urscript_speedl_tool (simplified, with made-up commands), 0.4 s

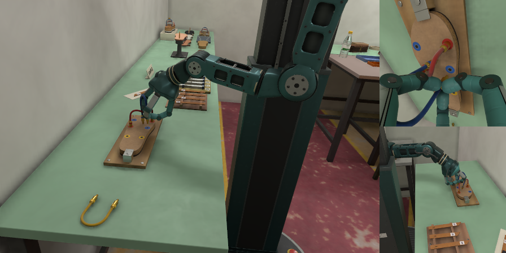R -110 390 793, -45 89 -11, 65 24 -73, 5, tips 0 -12 137, 7 4 135, -11 7 137. Base. Camera 458, 3 46 89, 100 -6 0

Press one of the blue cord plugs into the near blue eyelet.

speedl(in_tool([0.009, 0.002, 0.019, 0.03, 0.00, -0.02]), a=5)
rq_move(255)
set_thumb([0.000, 0.000, 0.000])
set_index([0.000, 0.000, 0.000])
set_middle([0.000, 0.000, 0.000])
set_base([0.000, 0.000, 0.000])
